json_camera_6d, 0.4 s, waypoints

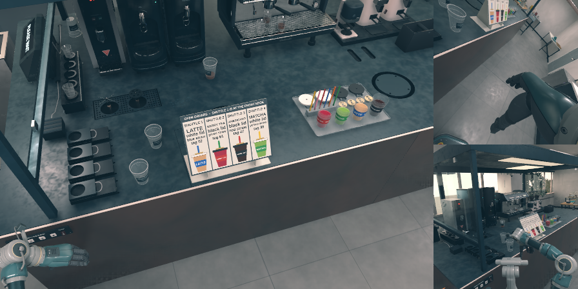R -527 415 1235, 0 64 77, 92 -30 25, 96, tips 15 -12 123, 21 106 124, 4 106 125, -13 107 122, -28 104 102. Base. Camera 1438, 0 -64 -77
{"arm": {"position": [-0.527, 0.415, 1.235], "rotation": [-0.392, -0.707, 0.588, 0.920, -0.300, 0.252], "gripper": 0.096, "thumb": [0.015, -0.012, 0.123], "index": [0.021, 0.106, 0.124], "middle": [0.004, 0.106, 0.125], "ring": [-0.013, 0.107, 0.122], "little": [-0.028, 0.104, 0.102]}, "base": [0.000, 0.000, 0.000]}

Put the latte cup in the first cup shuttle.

{"arm": {"position": [-0.527, 0.415, 1.235], "rotation": [-0.392, -0.707, 0.589, 0.920, -0.300, 0.251], "gripper": 0.096, "thumb": [0.015, -0.012, 0.123], "index": [0.021, 0.106, 0.124], "middle": [0.004, 0.106, 0.125], "ring": [-0.013, 0.107, 0.122], "little": [-0.028, 0.104, 0.102]}, "base": [0.111, -0.058, 0.085]}
